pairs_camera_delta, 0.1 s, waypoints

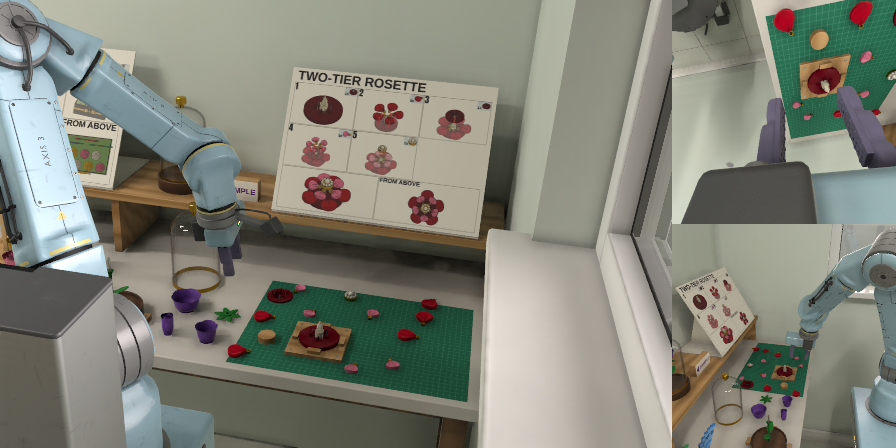R -175 71 1218, 10 87 49, 12 -50 86, 42. Camera 775, 5 -90 -42

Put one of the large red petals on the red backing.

position x=+5 y=+13 z=+6 rotation rx=-0.7 ry=-2.5 rz=+2.7
